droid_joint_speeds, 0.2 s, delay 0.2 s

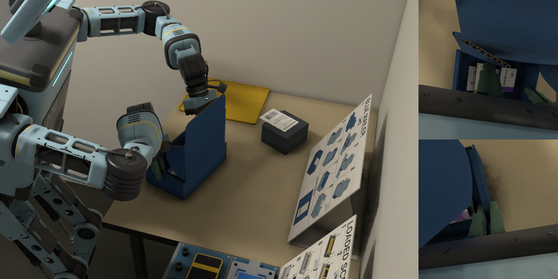R joints 95 14 -102 110 -119 90 -49, 388 -25 61, 22 -13 -97, -52 -85 -1, 9. L joints 98 38 -89 103 75 -62 35, 526 92 143, 25 -35 -90, -55 -82 16, 0. Torso joints 465. Base. Camera 628 -1142 1131, -6 77 -64, 100 8 0

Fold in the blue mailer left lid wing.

[0.01, 0.00, 0.01, 0.01, 0.00, 0.01, 0.01, 1.00, 0.04, 0.05, -0.03, 0.02, 0.08, 0.02, -0.03, 1.00, -0.003, 0.000, 0.000, 0.00]
